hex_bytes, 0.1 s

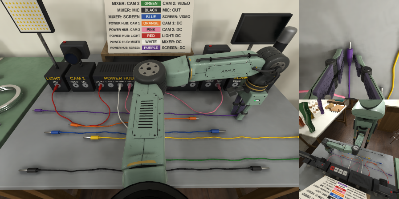R 372 482 388, 5 100 -1, -2 0 -100, 24. Base. Head 0 46. Camera 1322, 0 72 70, 100 0 0

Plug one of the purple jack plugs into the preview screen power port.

800800800800800800FFF800800800800800
